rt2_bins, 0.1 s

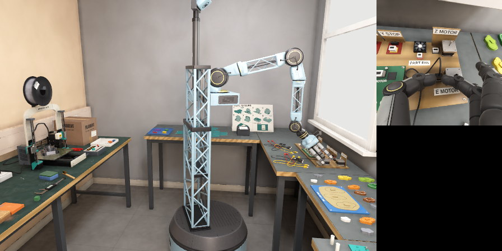R 717 -309 51, 58 -36 -72, -42 -90 11, 9, tips 0 -18 159, 30 94 177, 0 14 161, -30 94 176. Base. Camera -506 -1774 635, 19 96 -21, 98 -19 0

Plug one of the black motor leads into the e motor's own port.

0 128 128 127 128 128 128 255 128 128 128 128 128 128 128 128 128 128 128 128 128 128 128
